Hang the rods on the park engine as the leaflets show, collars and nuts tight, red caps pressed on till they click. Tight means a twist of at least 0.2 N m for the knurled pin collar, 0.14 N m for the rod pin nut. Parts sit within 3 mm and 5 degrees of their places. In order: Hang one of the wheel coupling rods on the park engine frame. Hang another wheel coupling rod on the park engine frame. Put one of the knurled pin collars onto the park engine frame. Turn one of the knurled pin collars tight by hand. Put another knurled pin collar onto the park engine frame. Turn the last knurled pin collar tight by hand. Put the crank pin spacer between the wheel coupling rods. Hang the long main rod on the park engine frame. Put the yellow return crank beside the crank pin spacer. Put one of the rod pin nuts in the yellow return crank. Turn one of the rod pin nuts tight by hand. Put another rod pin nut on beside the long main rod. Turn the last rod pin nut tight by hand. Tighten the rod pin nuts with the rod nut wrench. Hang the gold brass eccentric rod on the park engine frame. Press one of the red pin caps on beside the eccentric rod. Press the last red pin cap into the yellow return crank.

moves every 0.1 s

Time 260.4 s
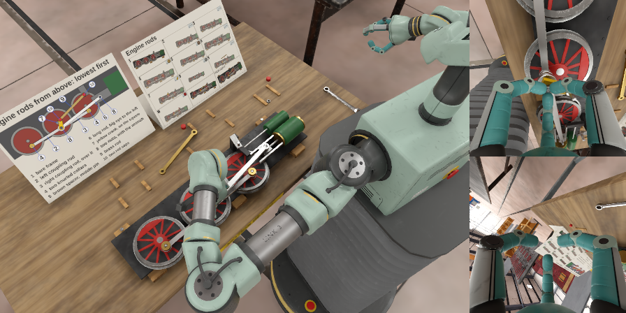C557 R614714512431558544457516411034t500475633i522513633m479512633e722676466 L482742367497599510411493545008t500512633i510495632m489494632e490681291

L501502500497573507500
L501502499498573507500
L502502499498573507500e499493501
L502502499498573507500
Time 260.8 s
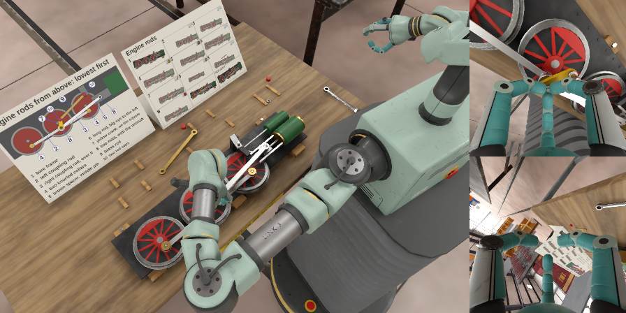C557 R614714512431558544456516411034t500475633i522513633m479512633e722676466 L482742367497599510471490595008t500512633i510494632m490494632e489678291

L502502499498574507500
L502502499497574507500t500495496i494502496m504505497e498494501
L502502499497574508500
L502502499497573508500t500494496i492503495m505506497
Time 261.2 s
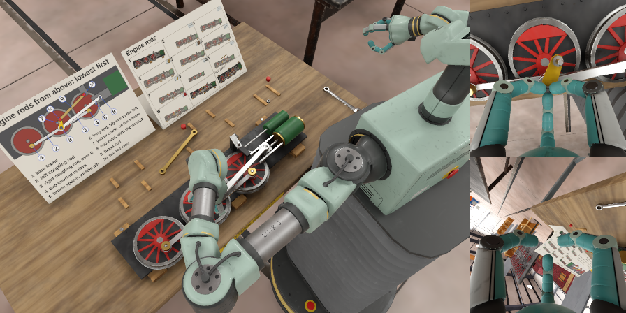C557 R614714513431558544456516411034t500475633i522513633m479512633e722676466 L482742367496599510550493586008t500512632i510494632m490494632e489676291

L502502499498573508500
L502502499498573507500e500495501
L502501499498560506500t500497498i496502497m503503498
L501499499t500501500i500501500m501500500
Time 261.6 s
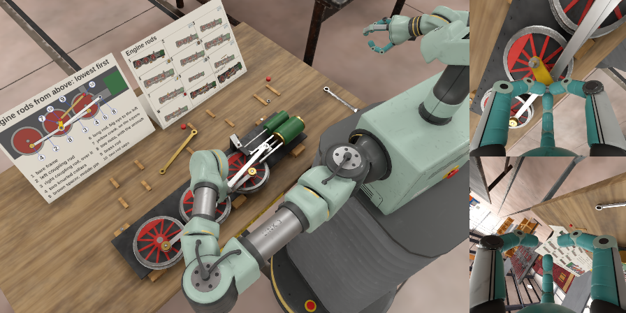C557 R614714512431558544456516411034t500475633i522513633m479512633e722676466 L482742367496599510596501526008t500511632i510493633m489494632e489674291

L501498499499511501500t500502500i501500500m499499500
L501498499500489498500t500503500i502499500m498499500
L501498499501469496500
L501498499502450495500e501505500
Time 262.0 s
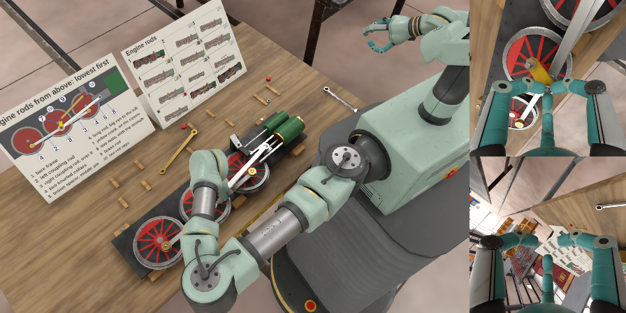C557 R614714512431558544457516411034t500475633i522513633m479512633e722676466 L482742367496599510597501523011t500514632i511493633m489493632e489674292

L501499499503436494500i501499500
L501499499503428493500i501500500
L501499499503425492500t500501501e501508500
L500499499503425492500m499500500
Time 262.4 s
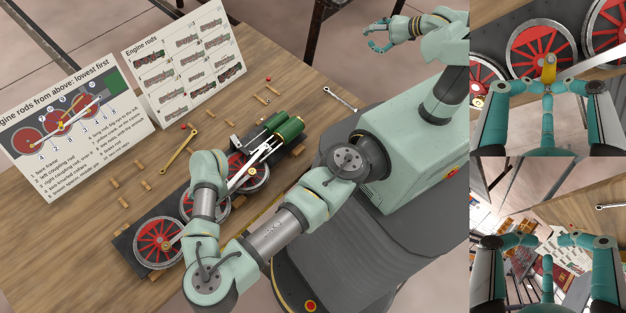C557 R614714512431558544457516411034t500475633i522513633m479512633e722676466 L483742367496599510551493586013t500515632i512493633m488493632e489676291

L500499500503424492500
L500499499503424492500e501509500
L501499499503424492500
L501499499503424492500
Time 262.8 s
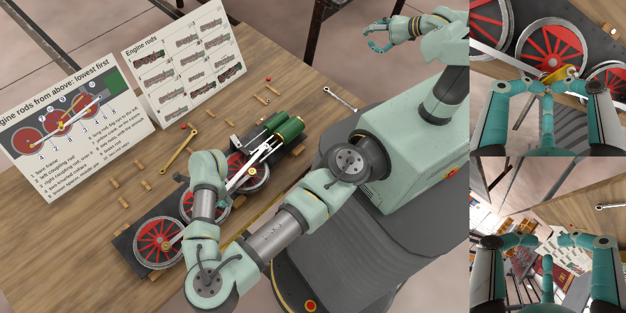C557 R614714512431558544456516411034t500475633i522513633m479512633e722676466 L482742367497599510468489594014t500515633i513493633m487493632e490679291

L501499499503424492500e501510501
L501499500503424492500
L500499500503424492500
L500499499503425492500e501511502
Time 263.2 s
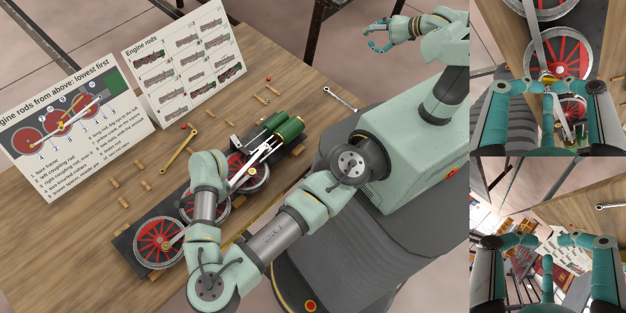C557 R614714512431558544457516411034t500475633i522513633m479512633e722676466 L483742367497599511412492547014t500515633i513493633m487493632e490682290

L501499499503424492500
L501499499503424492500e502514500
L501499499503424492500
L500499499503424492500e501514502
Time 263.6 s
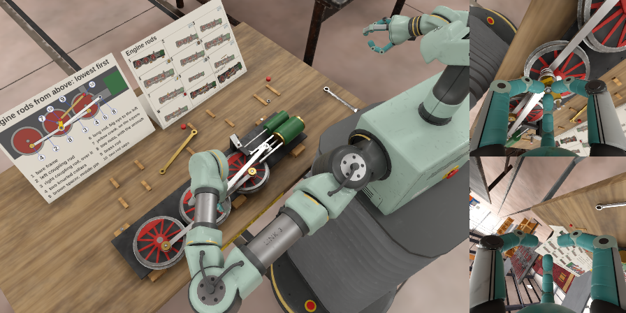C557 R614714512431558544456516411034t500475633i522513633m479512633e722676466 L482742367496599511411502454014t500515633i513493633m487493632e491686290

L501500500502435493500t500495500i496503500m504502500
L501501500502453495500
L501502500501472497500t500495500i496502500m504502500
L501501499t500499499i499500499m501500499
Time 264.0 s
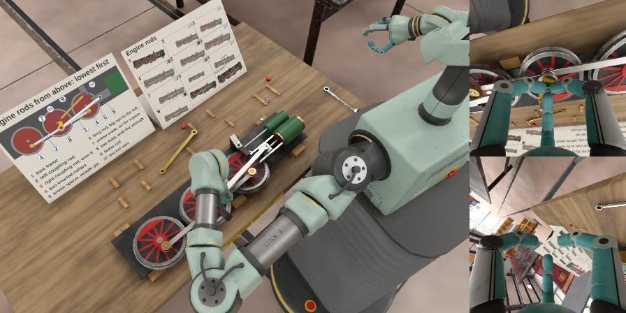C557 R614714512431558544457516411034t500475633i522513633m479512633e722676466 L482742367496599511454508412009t500512634i511495633m489493633e491689291

Lt500497497i496501497m503502497
Lt500496497i495502496m504503497
hold
Lm504504498
L501500499500502500500
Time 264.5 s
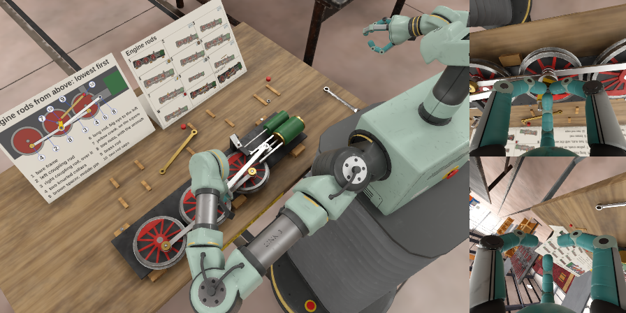C557 R614714512431558544457516411034t500475633i522513633m479512633e722676466 L482742367496599511458508410008t500512633i510495632m489493632e491689291

L501501499500512501500
L501501499499525502500
L501501499498543504500e498494501
L501501499498557506500
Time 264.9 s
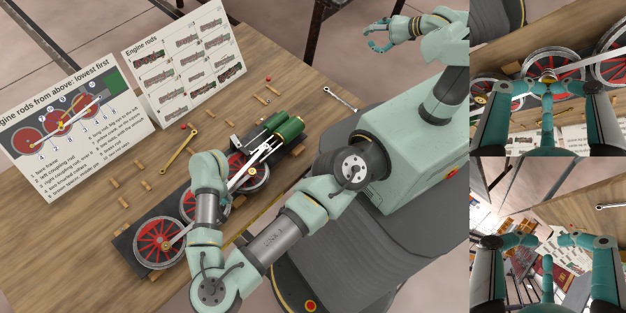C557 R614714512431558544456516411034t500475633i522513633m479512633e722676466 L482742367496599511433506426008t500512633i510495632m489494632e491687291

L501501499498566507500t500495497i495502497m505504497
L501501499498570507500e498488501
L501501499497572508500
L501501499497572508500t500494496i494502497m505505496e498491500
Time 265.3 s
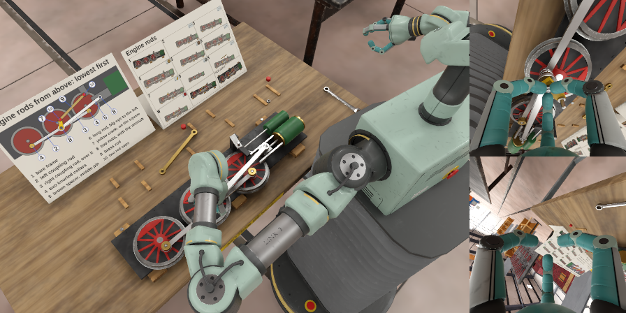C557 R614714512431558544456516411034t500475633i522513633m479512633e722676466 L482742367497599511400497493008t500512633i510495632m489494632e491684290

L501501499497572508500
L501501499497572508500
L501501499497572508500e497490502
L501501499498572508500
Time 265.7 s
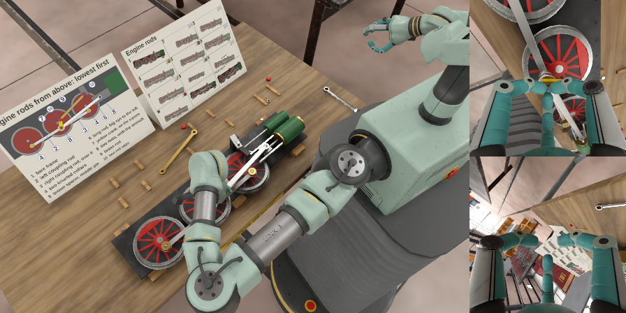C557 R614714512431558544456516411034t500475633i522513633m479512633e722676466 L482742367496599511426490566008t500512633i510495632m490494631e490681290

L501501499498572508500
L501501499498572508500i493502496e499493502
L501501499497572508500
L501501499497572508500
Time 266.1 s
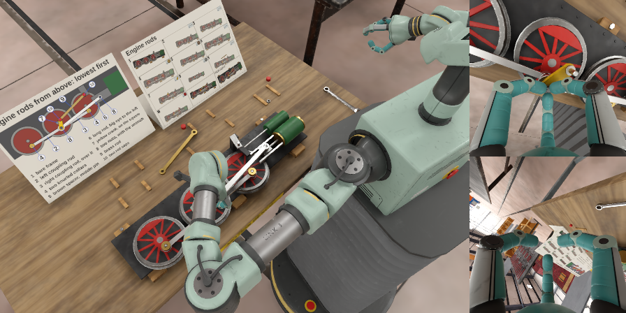C557 R614714512431558544456516411034t500475633i522513633m479512633e722676466 L482742367496599511496489599008t500512633i510495632m490494631e490678290

L502501499497572508500e498493502
L502501499497572508500
L502501499497573508500
L502501499497573508500e499494500
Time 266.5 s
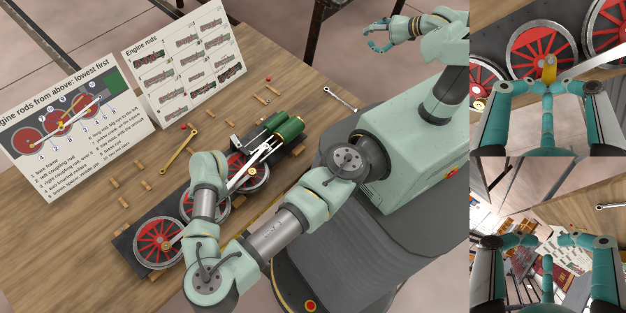C557 R614714513431558544456516411034t500475633i522513633m479512633e722676466 L482743367496599511569495572008t500512632i510495632m490494631e490676291

L502501499497572508500
L502501499498568508500t500496497i494502496m503504498
L502499499498548506500t500499499i498501499m501502499
L501498499499524503500t500501500i501500500m499500500
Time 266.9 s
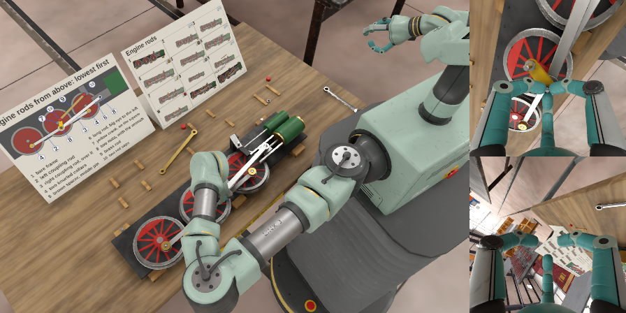C557 R614714512431558544456516411034t500475633i522513633m479512633e722676466 L482742367495599511599503514008t500512632i510494633m489494632e490673291

L501497499500498500500t500503501i502499500m498499500
L501498499501479497500
L501498499502459495500i502499500m499499500e501506500
L501499499503443493500t500501500
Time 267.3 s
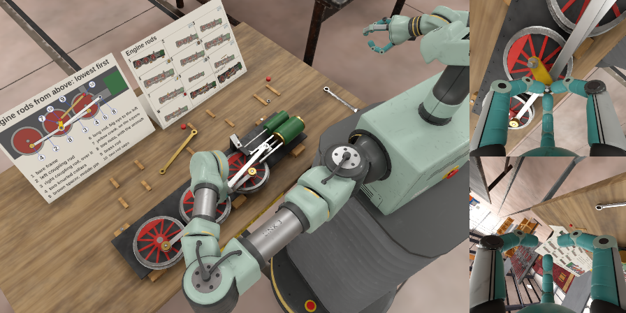C557 R614714512431558544457516411034t500475633i522513633m479512633e722676466 L482742367496599511592500539012t500514633i512493633m488493631e490674291

L501499499503432492500m499500501
L500498499503426491500e501508500
L500498499503425491500
L500499499503424491500e501510500
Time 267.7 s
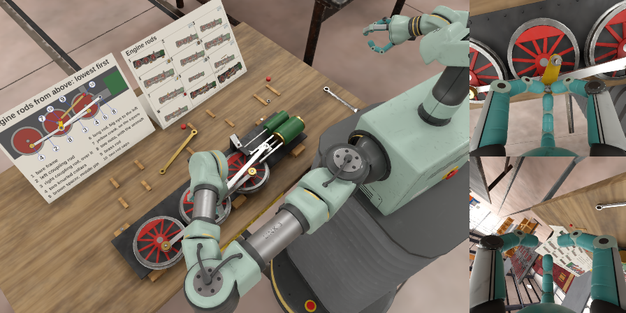C557 R614714512431558544457516411034t500475633i522513633m479512633e722676466 L482742367496599511535491593013t500515633i513493633m487493632e490676290

L501499499503424491500m500499500
L501499500503424491500
L501499499503424491500e501510501
L500499499503424491500
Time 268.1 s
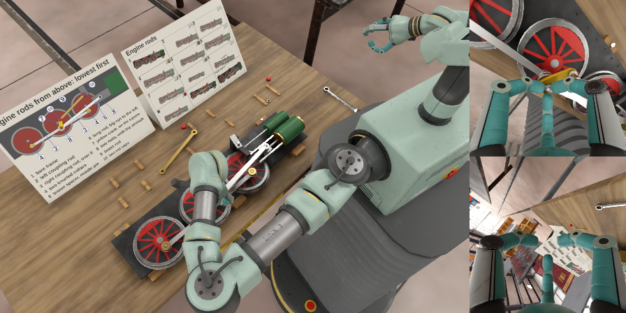C557 R614714512431558544456516411034t500475633i522513633m479512633e722676466 L482742367497599512451488587014t500515633i513493633m487492632e490679290

L500499499503424491500
L501499499503424491500e501510501
L501499500503425491500
L501499500503425491500e501513501
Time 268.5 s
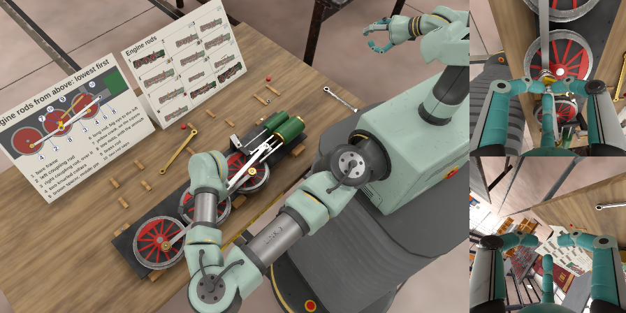C557 R614714512431558544456516411034t500475633i522513633m479512633e722676466 L482742367497599512402494520014t500515633i513493633m487492632e491682290

L501499499503425491500
L501499499503424491500e502514500
L501499499503424491500
L500499500503427492500t500496500i496502500m503502500e501515502
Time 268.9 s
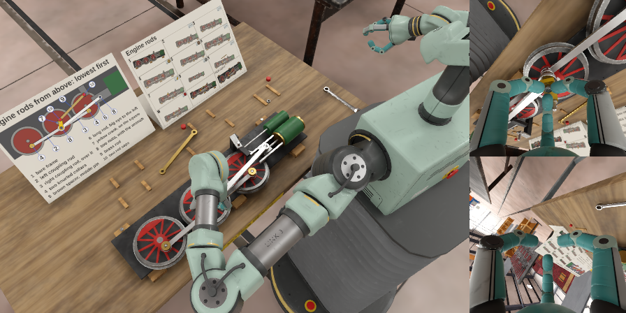C557 R614714512431558544456516411034t500475633i522513633m479512633e722676466 L482742367496599512421505439013t500515633i513493633m487492632e492686290

L501501499502443493500t500495500m504503500
L500502500502462496500t500495500i495502500
L501502499501480497500t500500499i499500500m500501500
Lt500498498i497502498m503502497
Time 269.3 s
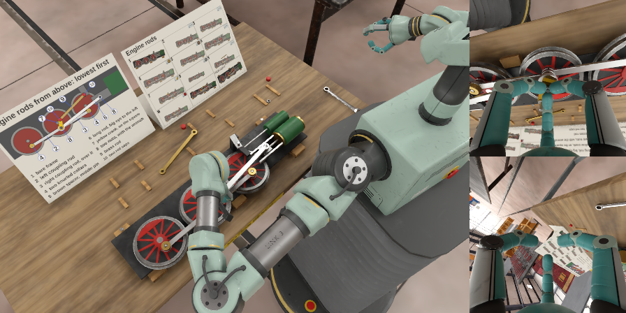C557 R614714512431558544457516411034t500475633i522513633m479512633e722676466 L482742367496599513453509412008t500512633i510494633m489493633e492690290

Lt500497497i495502496m505503496
Li496502497
hold
Lm504503497
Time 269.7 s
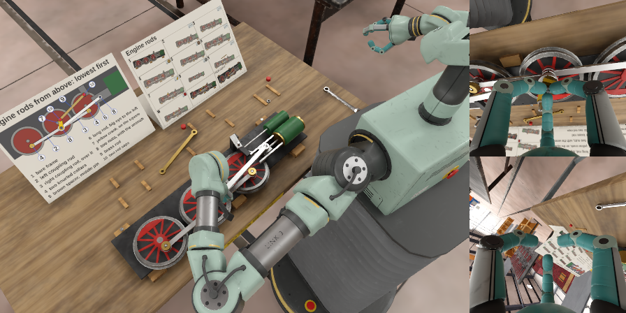C557 R614714512431558544457516411034t500475633i522513633m479512633e722676466 L482743367496599512456509411008t500512632i510495632m489493632e492690290

L501501499499507501500
L501501499499518502500m504504497
L501501499499535505500
L501501499498554507500e499491499
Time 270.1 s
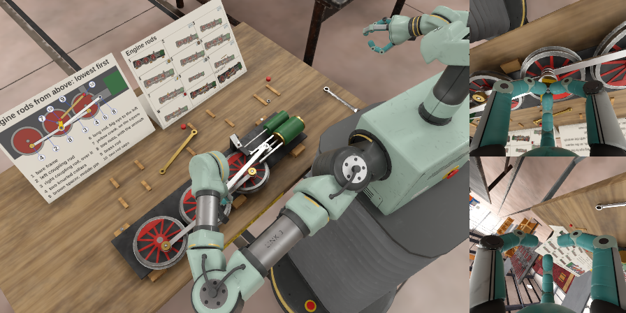C557 R614714512431558544457516411034t500475633i522513633m479512633e722676466 L482743367496599512442508419008t500512632i510495632m489493632e492688290

L501501499497568508500t500495498i494502497m506504496
L500501499497575509500
L500501499497578509500t500494496i493503496m507505495e497486501
L501501499497579510500
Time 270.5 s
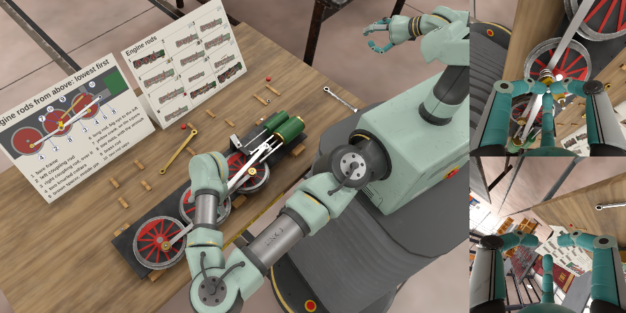C557 R614714512431558544456516411034t500475633i522513633m479512633e722676466 L482743367496599513400497493008t500512633i510495632m489493632e492684289

L501501499497579510500e498490501
L501501499497579510500
L501501499496579510500e497490502
L501501500496579510500
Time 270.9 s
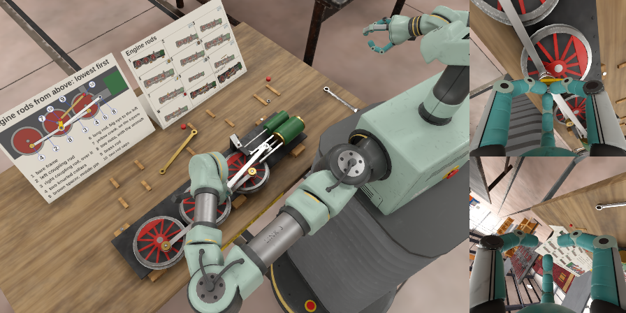C557 R614714512431558544456516411034t500475633i522513633m479512633e722676466 L482743367496599512432488572008t500512632i510495632m490494631e491681289

L501501500497579510500
L501501500497579510500e498492501
L502501499497580510500i492502496m505505497
L502501499496580510500
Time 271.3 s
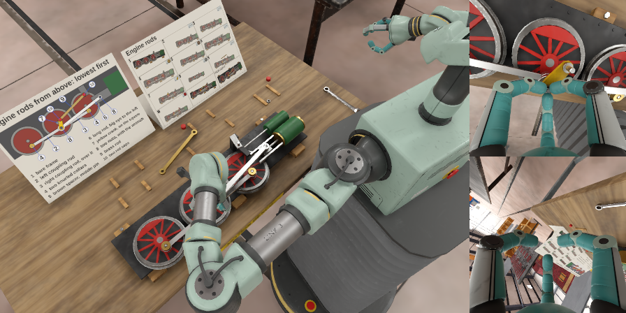C557 R614714512431558544457516411034t500475633i522513633m479512633e722676466 L482743367496599512513488598008t500512632i510495632m490494631e491678290

L502501499496579510500e498492501
L502501499496579510500
L502501499497579510500
L502501499497579510500e499492501
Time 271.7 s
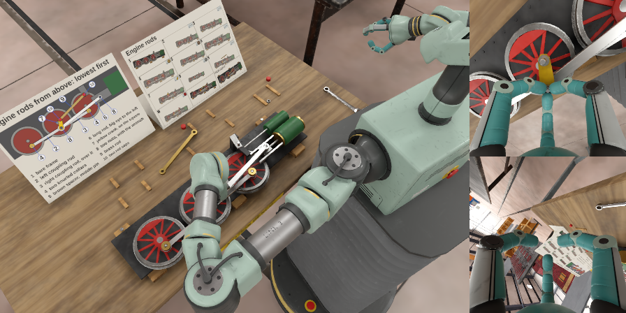C557 R614714513431558544456516411034t500475633i522513633m479512633e722676466 L482743367495599512585498553008t500512632i510494633m490493631e490675290

L502500499497565508500t500497499i496502498m503503499
L502499499t500500501i500501500m500501500
L502498499499512501500t500502501i501500500m499500500
L501498499501490498500t500503500i502499499m498499499
